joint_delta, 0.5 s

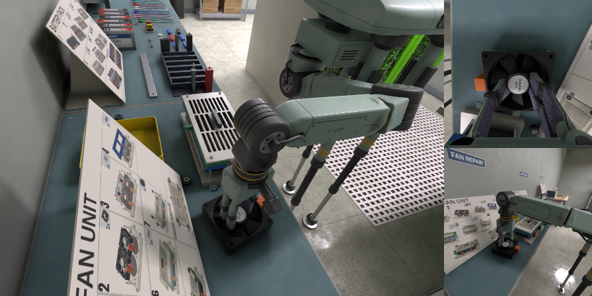R joints -92 110 86 88 70 95 -102, 604 389 46, 0 0 -100, 97 25 0, 44. Torso joints 566. Base. Camera 768 625 513, -29 -65 -70, -94 31 9

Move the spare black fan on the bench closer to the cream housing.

R500500501501500499495512 B500500500
